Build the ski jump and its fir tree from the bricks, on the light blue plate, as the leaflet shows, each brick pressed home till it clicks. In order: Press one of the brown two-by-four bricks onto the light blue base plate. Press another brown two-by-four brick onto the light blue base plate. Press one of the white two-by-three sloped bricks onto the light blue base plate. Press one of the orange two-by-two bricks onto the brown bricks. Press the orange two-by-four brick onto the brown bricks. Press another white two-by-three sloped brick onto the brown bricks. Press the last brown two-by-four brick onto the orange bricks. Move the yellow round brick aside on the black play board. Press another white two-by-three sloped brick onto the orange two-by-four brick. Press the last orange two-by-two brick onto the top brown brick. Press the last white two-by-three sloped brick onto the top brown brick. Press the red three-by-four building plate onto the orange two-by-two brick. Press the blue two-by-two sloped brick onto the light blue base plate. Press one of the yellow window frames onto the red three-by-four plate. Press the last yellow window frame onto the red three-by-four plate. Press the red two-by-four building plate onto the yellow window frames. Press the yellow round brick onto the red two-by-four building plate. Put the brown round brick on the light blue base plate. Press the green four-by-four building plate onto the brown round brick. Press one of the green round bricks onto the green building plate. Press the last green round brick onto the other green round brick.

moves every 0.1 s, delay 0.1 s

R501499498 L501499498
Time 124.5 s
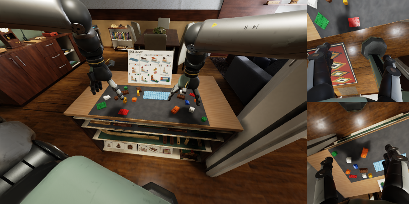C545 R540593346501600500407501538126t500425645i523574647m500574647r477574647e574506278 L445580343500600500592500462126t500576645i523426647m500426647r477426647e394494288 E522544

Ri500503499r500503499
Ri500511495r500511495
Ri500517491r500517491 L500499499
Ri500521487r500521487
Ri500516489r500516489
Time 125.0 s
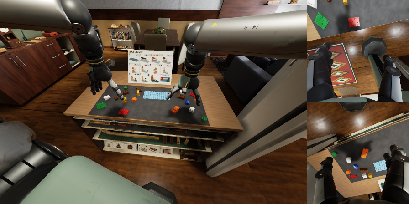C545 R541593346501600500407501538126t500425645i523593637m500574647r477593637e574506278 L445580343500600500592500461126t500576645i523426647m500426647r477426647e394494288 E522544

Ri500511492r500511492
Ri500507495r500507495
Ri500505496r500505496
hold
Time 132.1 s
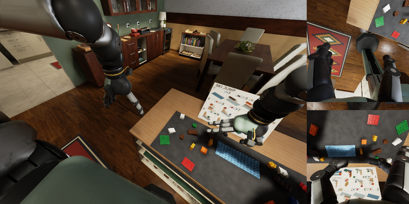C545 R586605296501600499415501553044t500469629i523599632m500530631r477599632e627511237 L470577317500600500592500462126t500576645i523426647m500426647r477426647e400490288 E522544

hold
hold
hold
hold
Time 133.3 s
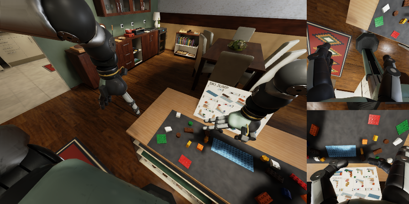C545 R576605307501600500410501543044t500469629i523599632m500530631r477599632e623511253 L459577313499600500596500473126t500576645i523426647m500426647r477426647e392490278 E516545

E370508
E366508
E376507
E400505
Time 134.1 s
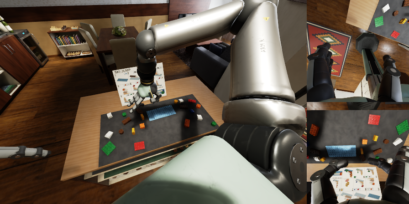C548 R491604338501600500408501462044t500469629i523599632m500530631r477599632e562509337 L407575255500600499585500553126t500576645i523426647m500426647r477426647e389489182 E468548

hold
hold
hold
R499510499500501500500
R496522500500503500500
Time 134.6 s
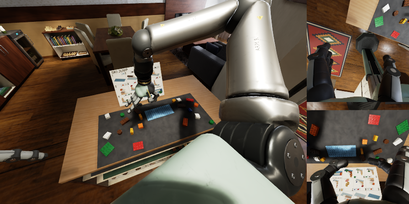C548 R490606338501600500408501462044t500469629i523599632m500530631r477599632e560510338 L407575255500600499584500554126t500576645i523426647m500426647r477426647e389489181 E467548

R490534503500508500500
R481540505500514500500
R472543507500522500500e462522512
R464543509500528501500
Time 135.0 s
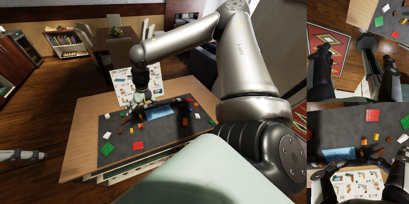C548 R484620339502600500403501477044t500469629i523599632m500530631r477599632e548519343 L407575255500600499584501554126t500576645i523426647m500426647r477426647e389489181 E467548

R460540511501531501500
R457537511501533501500
R456534511500534501500
R454533512500535501500
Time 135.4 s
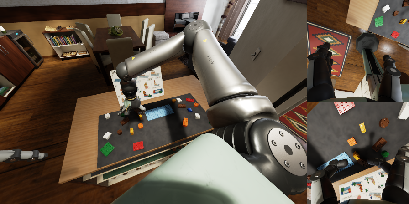C548 R466638344501600500403501524044t500469629i523599632m500530631r477599632e529533345 L407575254500600499584500554126t500576645i523426647m500426647r477426647e390489181 E467548

R457530512500533501500e457529493
R462526511501529501500
R471521508501523501500
R481516505501515501500
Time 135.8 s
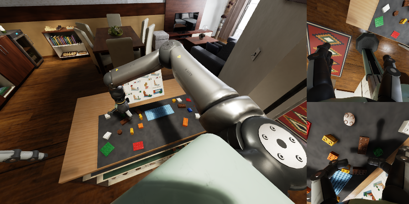C548 R448651349501600500424501565044t500469629i523599632m500530631r477599632e512545341 L407575254500600499584500554126t500576645i523426647m500426647r477426647e390489181 E467548

R492508503501508501500
hold
R502499500500500501500
hold
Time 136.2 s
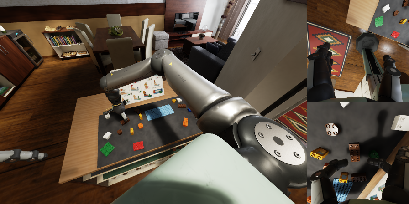C548 R445655350500600500431500573044t500469629i523599632m500530631r477599632e510547341 L407575254500600499584500554126t500576645i523426647m500426647r477426647e390489181 E467548

hold
R503501499
R505504498
R506508498500501501500
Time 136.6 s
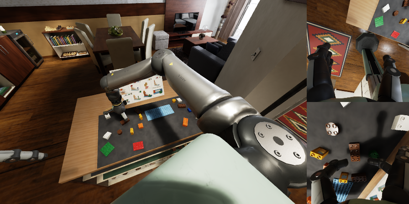C548 R445655350500600500431500573044t500469629i523599632m500530631r477599632e511548341 L407575254500600499584500554126t500576645i523426647m500426647r477426647e390489181 E467548

R506511498
R505516499
R503519499t500503500i500503497m500498500r500503497
R501516499t500506500m500495500
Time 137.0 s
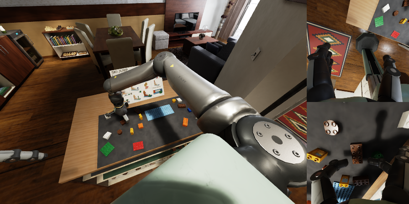C548 R447662349500600500432500573044t500469629i523599632m500530631r477599632e511552341 L407575254500600499584500554126t500576645i523426647m500426647r477426647e390489181 E467548

R501511499t500510500m500491500
R501505500t500511500m500489500
R501501500t500510500m500489500
Rt500507500m500495500
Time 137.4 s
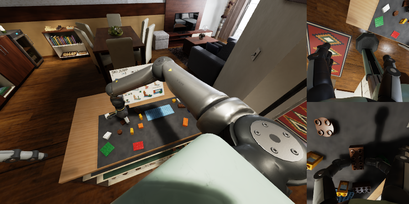C548 R447666349499600500432500573026t500478630i523599633m500521631r477599633e511554341 L407575254500600499584500554126t500576645i523426647m500426647r477426647e390489181 E467548

Rt500499498m500494497
Rt500505494i500501499m500483489r500501499
Rt500512490i500498502m500474482r500498502
Rt500515490i500495504m500474483r500495504
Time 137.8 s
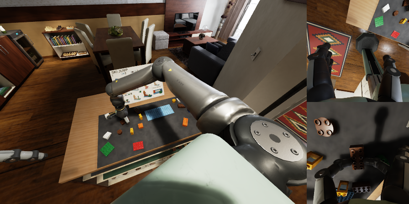C548 R447666350499600500432500573025t500476629i523598634m500519630r477598634e511554341 L407575254500600499584500554126t500576645i523426647m500426647r477426647e390489181 E467548

R502497499t500518490i500495504m500473484r500495504
R503487499i500495504r500495504e500490502
R505475501500501500500t500519489i500496503r500496503
R519466507500505500500i500497502m500473483r500497502
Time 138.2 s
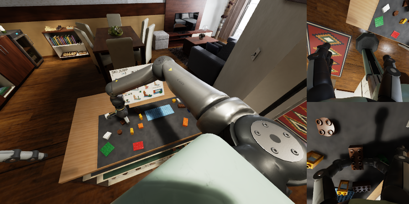C548 R447663349499600500432500573025t500476630i523592638m500518630r477592638e513550342 L407575254500600499584500554126t500576645i523426647m500426647r477426647e390489181 E467548

R535463514500509500500
R549470520500512500500e547481513
R557478523499513500500t500519488i500498501r500498501e554485511
R562488525499515500500e556492508
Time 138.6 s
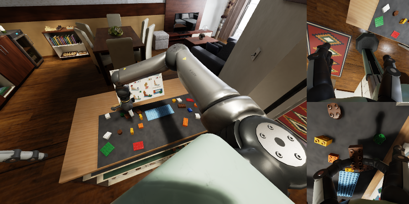C548 R467648358499600500445499584025t500476630i523589640m500518630r477589640e533542347 L407575254500600500584500554126t500576645i523426647m500426647r477426647e390489181 E467548

R560498525500515500500i500497502r500497502e551498504
R554513522500513499500i500496502r500496502
R543526517499511499500
R527531510500507499500
